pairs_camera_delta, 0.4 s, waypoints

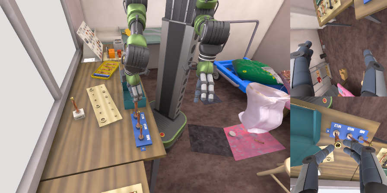R -51 2 656, 6 79 62, 50 51 -70, 22, tips 0 -20 146, 12 19 147, -12 20 147. L 214 8 521, -14 99 -7, 12 8 99, 126, tips 0 75 145, 12 -74 147, -12 -74 147. Base. Camera 601, 1 -76 -65

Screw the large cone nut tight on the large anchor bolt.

R: position x=+5 y=+2 z=-2 rotation rx=+1.6 ry=-49.7 rz=-42.7 grip=-1 thumb thumb_x=+0 thumb_y=+0 thumb_z=+0 index index_x=+0 index_y=+0 index_z=+0 middle middle_x=+0 middle_y=+0 middle_z=+0 | L: position x=+0 y=+0 z=+0
